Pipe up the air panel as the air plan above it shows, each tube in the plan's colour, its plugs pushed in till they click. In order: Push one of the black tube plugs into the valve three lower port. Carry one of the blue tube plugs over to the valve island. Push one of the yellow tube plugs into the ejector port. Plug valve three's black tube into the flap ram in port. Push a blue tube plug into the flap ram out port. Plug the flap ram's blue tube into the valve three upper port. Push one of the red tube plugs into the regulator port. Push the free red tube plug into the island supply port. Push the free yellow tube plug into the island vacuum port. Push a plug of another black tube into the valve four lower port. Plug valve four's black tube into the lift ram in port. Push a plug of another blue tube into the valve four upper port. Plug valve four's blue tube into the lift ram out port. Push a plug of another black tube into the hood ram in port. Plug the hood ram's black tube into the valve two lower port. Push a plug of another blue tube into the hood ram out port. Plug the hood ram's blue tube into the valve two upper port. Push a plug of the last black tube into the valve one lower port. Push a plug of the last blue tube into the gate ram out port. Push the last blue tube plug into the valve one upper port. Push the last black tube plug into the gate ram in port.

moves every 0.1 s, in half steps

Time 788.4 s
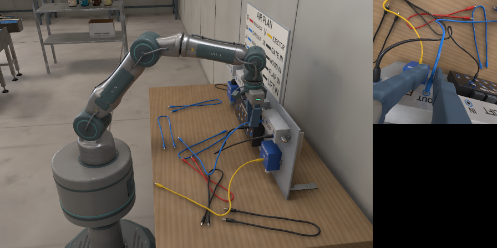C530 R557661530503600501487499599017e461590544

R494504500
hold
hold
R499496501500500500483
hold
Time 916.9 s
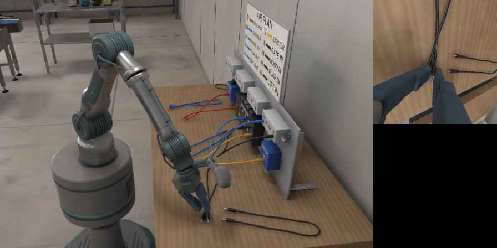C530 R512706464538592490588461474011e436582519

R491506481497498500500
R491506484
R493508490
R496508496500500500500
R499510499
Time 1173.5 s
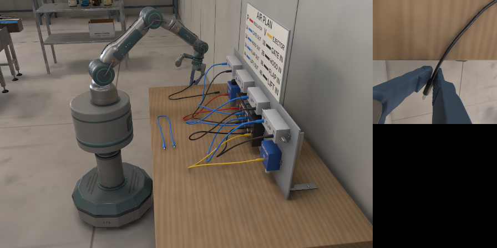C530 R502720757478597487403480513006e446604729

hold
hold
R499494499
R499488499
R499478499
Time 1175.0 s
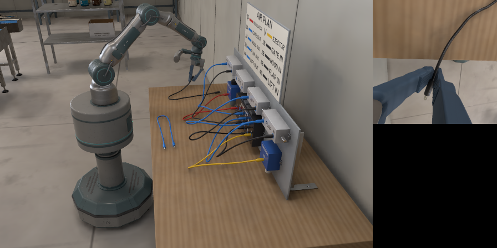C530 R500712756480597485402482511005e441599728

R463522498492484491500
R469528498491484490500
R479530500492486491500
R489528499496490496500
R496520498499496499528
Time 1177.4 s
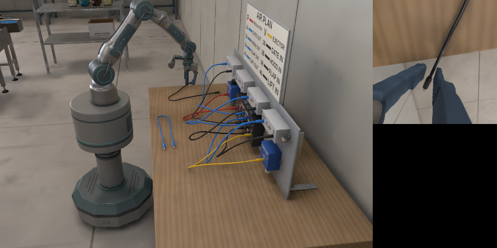C530 R496720757499600499406499533021e434592725

R503492503507512493500
R501494501504508496500
hold
hold
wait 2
R500500497501502501500
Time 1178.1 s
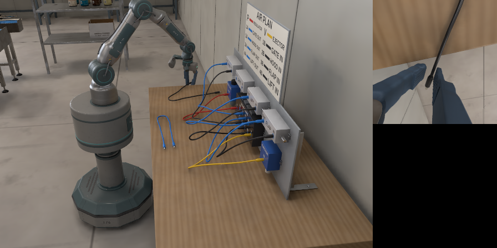C530 R497719758501600502407500538021e433591724

R503502497503502500500
R501500499503502500500
R499498499
hold
R499498499500500500479
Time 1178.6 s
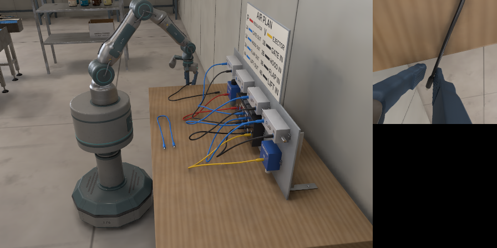C530 R497720758501600503408499539021e434591723

hold
R499496499
hold
hold
R499492499
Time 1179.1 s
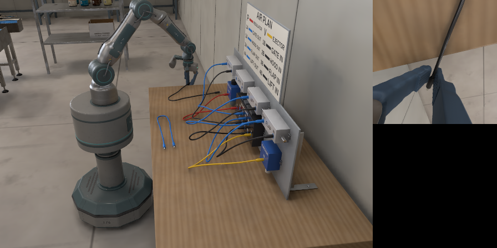C530 R497720758500600503408499539010e434591723

R499484499
R499470496
R497462494
R499462493
R499468493
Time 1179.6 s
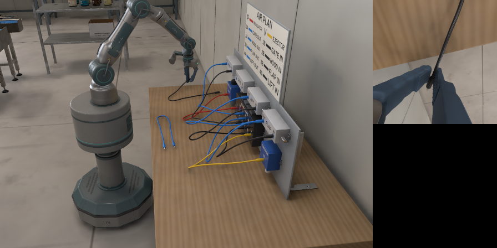C530 R497712757501600503408499539010e431588721

R499482496
hold
hold
hold
R494474497
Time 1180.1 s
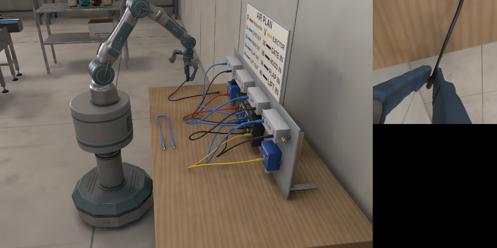C530 R497710757500600503408499539010e430587721

R492446494
R479420486499506499500
R469406477500516500500
R456398469500528500500
R448398463500538500500
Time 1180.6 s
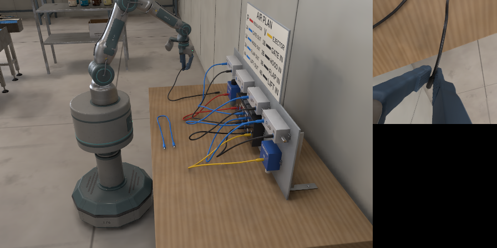C530 R490688752502600503415500553010e416578714

R447400462500548497500
R447398462500556497500
R445398460499564499500
R445400460499568499500
R447400462499570499500
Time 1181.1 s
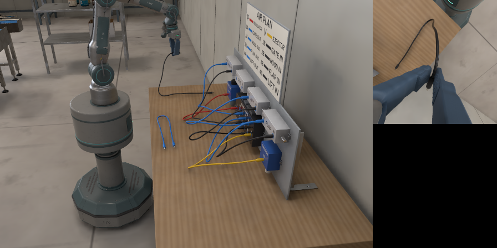C530 R476661741506600501457502590010e392569702

R447398462497570497500
R445398460497568497500
R445398460497566497500
R447400456496560498500
R452400452494550500500
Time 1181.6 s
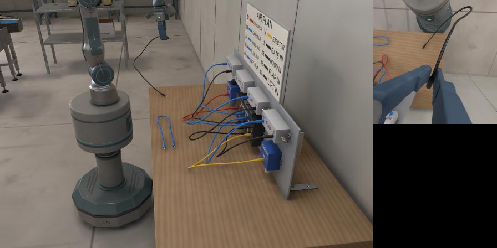C530 R462634730508599494516505599010e373568693

R458406441494540500500
R466414426496530498500
R484434407496514498500
R503456395494502500500
R527486392492494500500
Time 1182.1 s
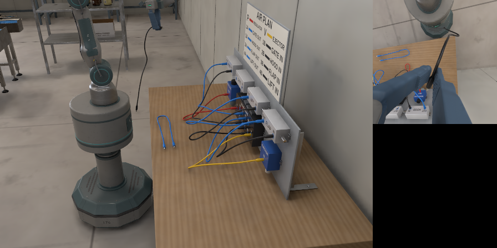C530 R457617708508599490532507595010e362569690

R544512393493490498500
R555534400493486498500
R559546404493486498500
R561552410492486497500
R564554413493484495500
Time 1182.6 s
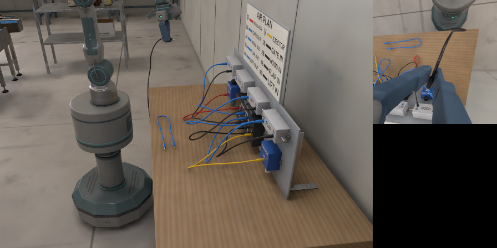C530 R473627682511598487520511597010e370568694

R565556414494484497500
R565556414494484497500
R565558414493484495500
R563556414493484495500
R563556414494484497500
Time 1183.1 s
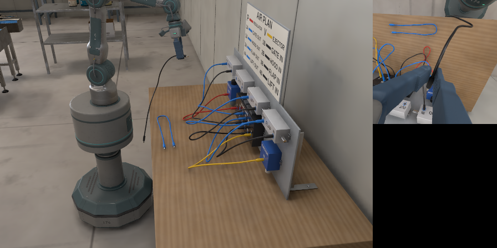C530 R490643660515598485506514599010e386568692

R564558416494484497500
R565558414495484494500
R564556416495484494500
R564556416496486496500
R564558416494488497500
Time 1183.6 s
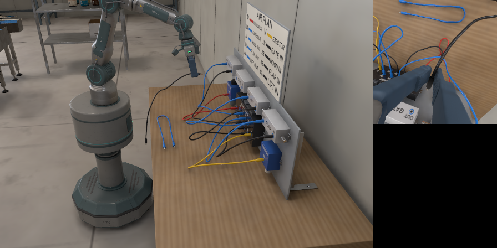C530 R508658637520597485494517598010e406573682

R565558414494488497500
R564556416495490494500
R567558419496492496500
R572558424496492496500
R583558439
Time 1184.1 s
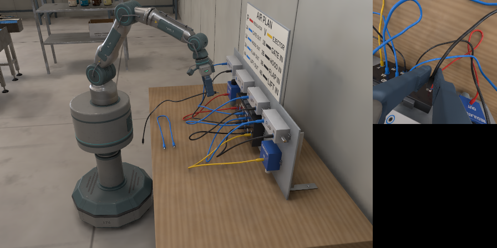C530 R526674616524596484487519597010e426585669

R587558456
R578568473
R562580482497498497500
R536580486
R516572488
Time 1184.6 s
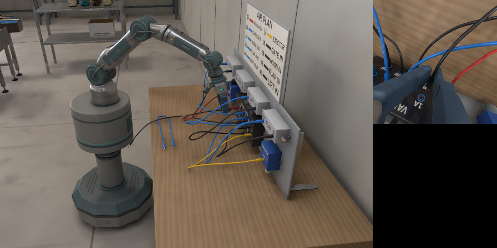C530 R542693610525595483486520597010e444601661

R505554490
R502538493
R500520497
R499508501
hold
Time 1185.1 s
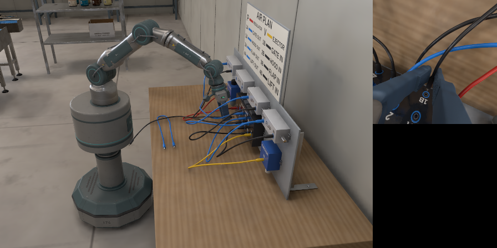C530 R543700608525595483486521597010e446605659

R499498501
hold
hold
hold
hold
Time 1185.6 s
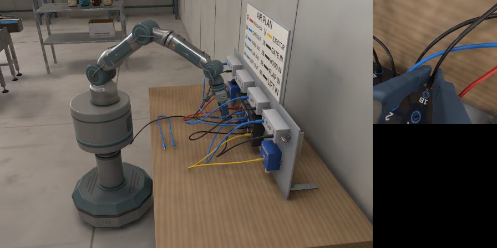C530 R543700608525595483486521597010e446605659

hold
R498496504
hold
hold
hold
R500498503
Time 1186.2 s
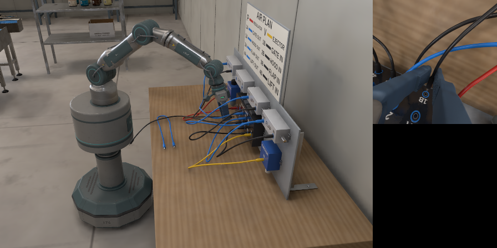C530 R543700608525595483486521597010e446605659

R504496502
R508494503
R508494503
R510494505499500501500
R510494505
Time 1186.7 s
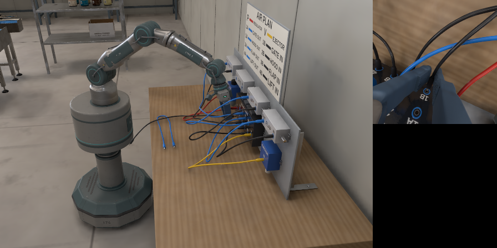C530 R546700609524596483486521597010e448607659

R507496505
R504498502
R501500501
R501500501
R503500503
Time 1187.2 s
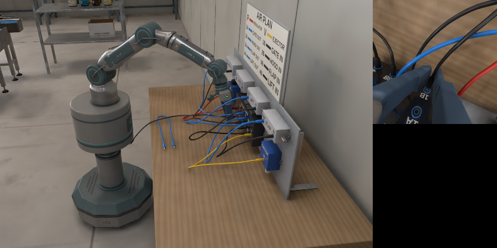C530 R547700609524595483486521597010e449608659

R503500503
R501500501
R501500501
R501500501
R503500503
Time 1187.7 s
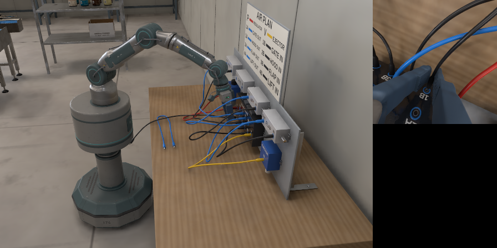C530 R548701609524596483486521597010e450609659

R503498503
R501500501
R501500501
R503500500
R503498503
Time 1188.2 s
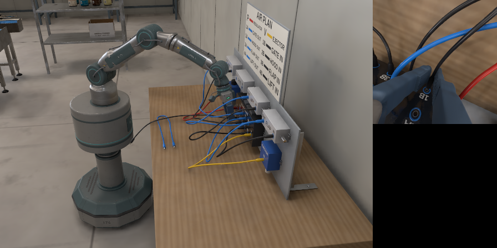C530 R549702609524595483486521597010e451610659

R499496501
hold
hold
hold
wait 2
R501496504
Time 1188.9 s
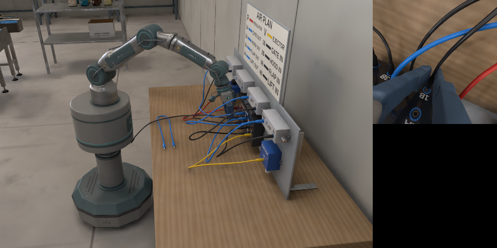C530 R549702609524595483486521597010e451610659

R506494503
R507494505
R507494505
R507496505
R507496505
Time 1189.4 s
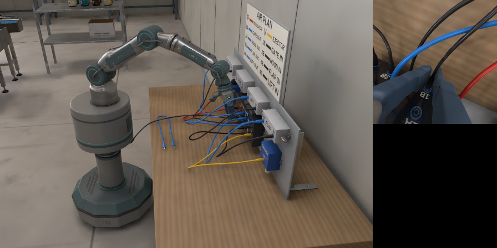C530 R550702609524596483486521597010e452612659

hold
hold
hold
R507494505
R510494505
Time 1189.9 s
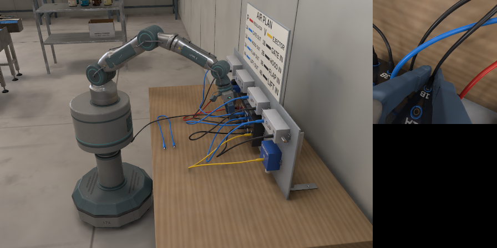C530 R550702609524596483486521597010e452612659

R512496505
R515496505
R517496507
R519496507
R522496507
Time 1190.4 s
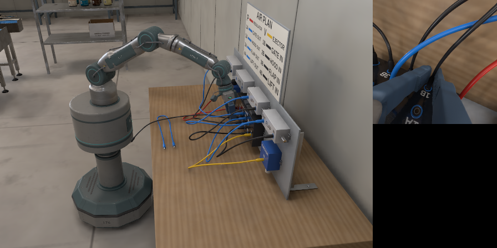C530 R551702610523596483486521597010e453614658

R524496508
R525496507
R524494508
hold
hold
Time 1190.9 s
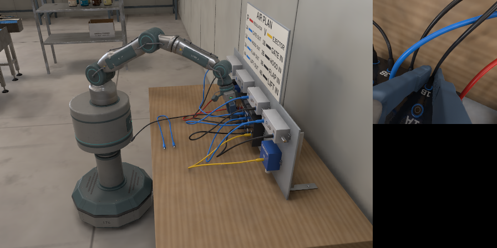C530 R552702610523596483487521597010e454615658

R511494506499498499510
R501494507500500500500
R498494507
R487494501
R477482502
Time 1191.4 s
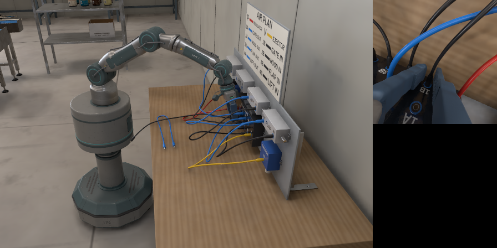C530 R553701610523596483486520597020e453613659

R470466505
R463438512
R457418515
R443402514
R426400507503506503500
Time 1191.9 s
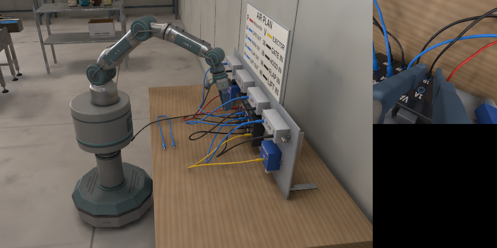C530 R542685613523596483486521597020e442599663

R407414498510522505500
R390434489519540507524
R381452481527556506500
R375466475529566506500
R381484470532570503500
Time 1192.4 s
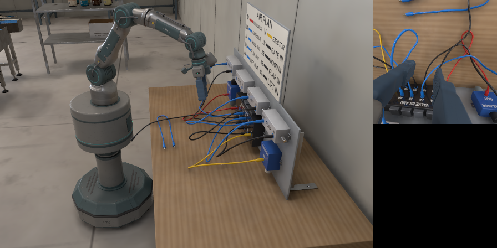C530 R513668608515599493525503597044e424585663

R393500465534572502500
R407514463531574499500
R418522463529572496500
R423532459526570490500
R428546449522568486500
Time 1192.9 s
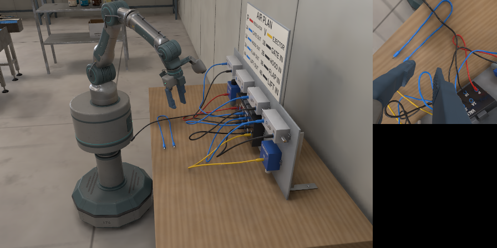C530 R489673598521597511579477557044e412582656

R439566442515560484500
R456582440508550485500
R479588446503538489500
R498582456500528492500
R507568466500518494500
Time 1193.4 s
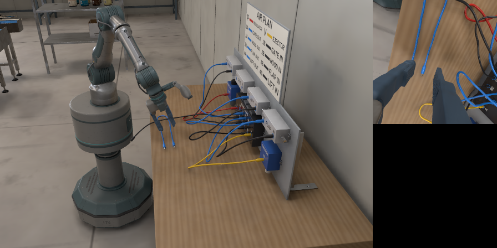C530 R480694583537593507591462516044e409586646

R507554475499512496500
R504536483
R502522490
R502508496
R500502500
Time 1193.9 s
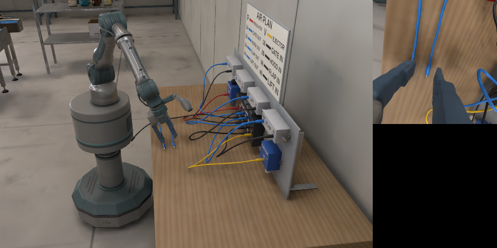C530 R481704578539592505591461511044e412591640

R499498501
hold
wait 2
R503506506500496500467
R504516510500492500500
R504522510500492500500
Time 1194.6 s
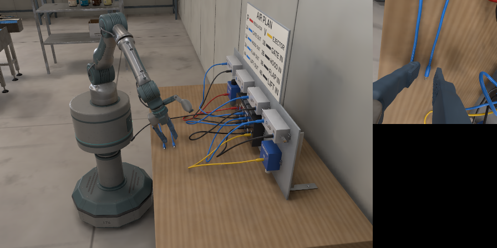C530 R482706579539592506591461514023e413592639

R501522507
R500520506500498500500
R500516503
R499514501
R499512501
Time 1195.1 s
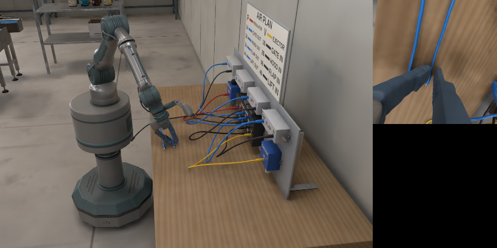C530 R483712579538592507591461516011e415594637

R499506501
R499500501
hold
hold
R499500501
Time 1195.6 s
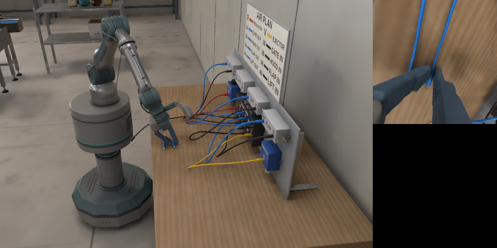C530 R483713579538592507591461516011e415595637

R497504503
R497508503
R497510503
hold
hold
R497510503499498499495
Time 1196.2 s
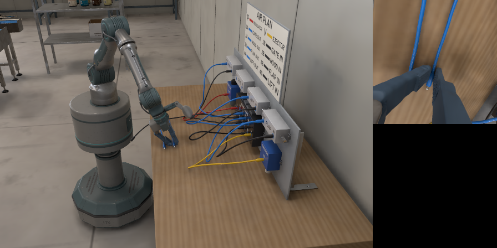C530 R483714579538592507591461516011e415595636

hold
R497510503500500500500
hold
hold
R499508501
R497500503
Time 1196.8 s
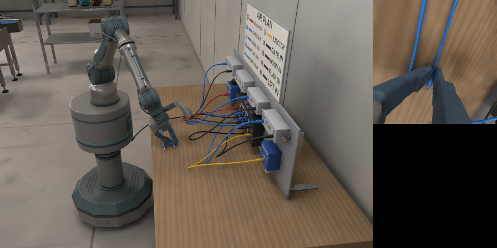C530 R483714579539592507590460516008e415596636

R497490503
R497478503
R499464501
R499464501
R499474501
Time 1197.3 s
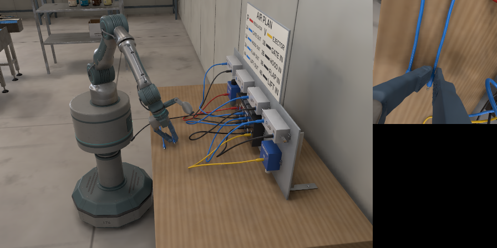C530 R483708579539592507590461517008e414593638

R497484503
hold
hold
R499498501
hold
R499496490
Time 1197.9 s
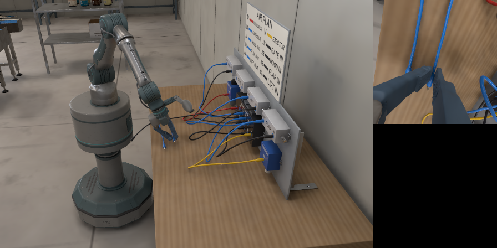C530 R483707579539592507590461517008e413592639

R500494470
R502492442
R504488418499500501500
R503468417497500506500
R499438439497498508500
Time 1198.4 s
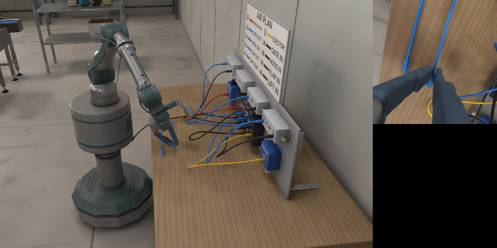C530 R484702561536593507592464517008e415600631

R492416485495492512500
R487410539493486517500
R488410573495482518500
R486412583493478519500
R486416583492472518500
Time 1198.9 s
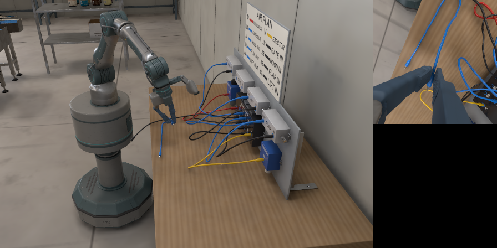C530 R481679574520598505592480534008e413590642

R488416586492468518500
R494418589492466518500
R504422591492466518500
R516428590491466517500
R531434591489466515500
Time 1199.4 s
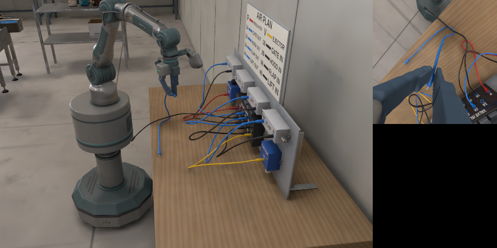C530 R482658597504600499579498562008e410580660

R546444590489468515500
R559454587486468515500
R574468579485464513500
R583482571485454511500
R586492563485444508500
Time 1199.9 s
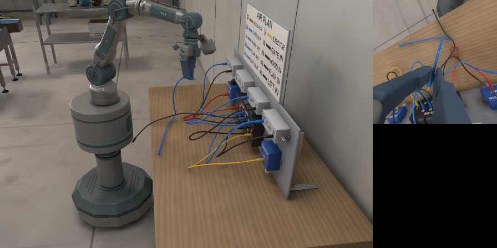C530 R501650618495599484550517585008e418580671

R581496554487436506500
R578496551489432502500
R584500551492430500500
R589502549494440500500
R591512542497460500500
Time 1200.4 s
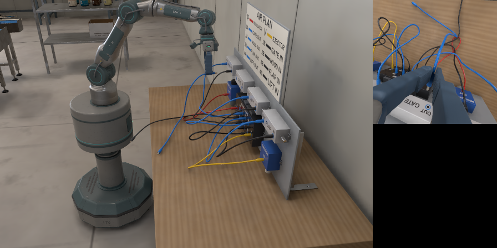C530 R525650632505597475494526596008e429584676

R582522528499480499500
R566530511
R548528500
R530522497
R516512499
